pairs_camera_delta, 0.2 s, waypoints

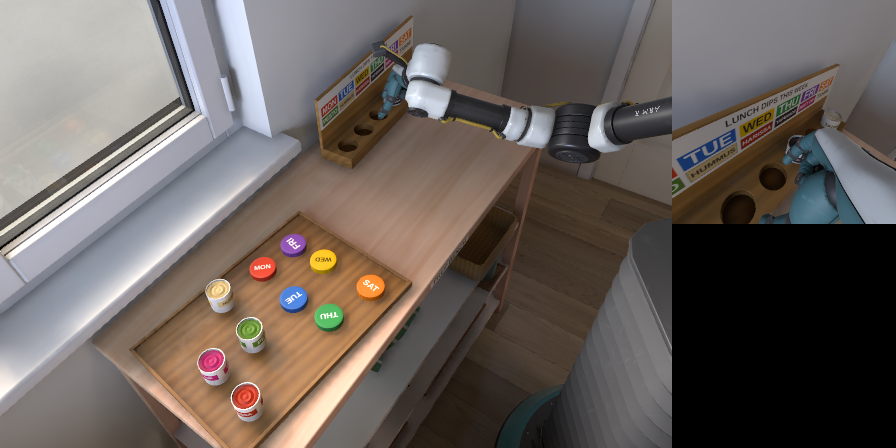R 112 -280 1276, -38 56 74, 17 -74 65, 42, tips 15 8 124, 15 86 126, 6 43 74, -10 40 66, -22 40 59. Base. Camera 848, -8 -67 -74

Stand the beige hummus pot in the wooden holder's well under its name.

position x=-26 y=+36 z=-30 rotation rx=-0.6 ry=-2.7 rz=-2.9 grip=-1 thumb thumb_x=+0 thumb_y=+0 thumb_z=+0 index index_x=+0 index_y=+0 index_z=+0 middle middle_x=+0 middle_y=+0 middle_z=+0 ring ring_x=+0 ring_y=+0 ring_z=+0 little little_x=+0 little_y=+0 little_z=+0 | base forward=+0 left=+0 turn_left=+0.0
